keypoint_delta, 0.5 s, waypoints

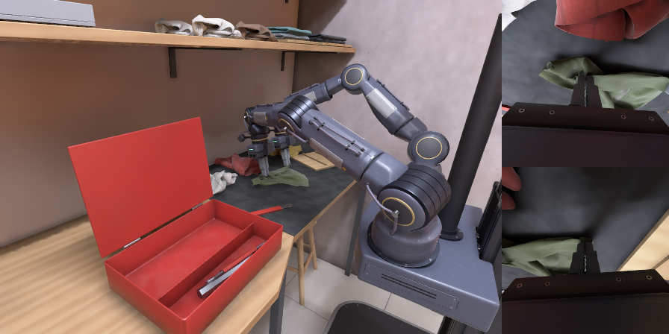R 165 437 1132, 20 97 -17, 65 0 76, 2. L 67 436 1016, 19 97 -16, 65 0 76, 2. Base. Camera 471, 1 38 93, 100 -2 0

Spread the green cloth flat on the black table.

R500500500503500503498500496 L501501500515499518484499481 B500500500
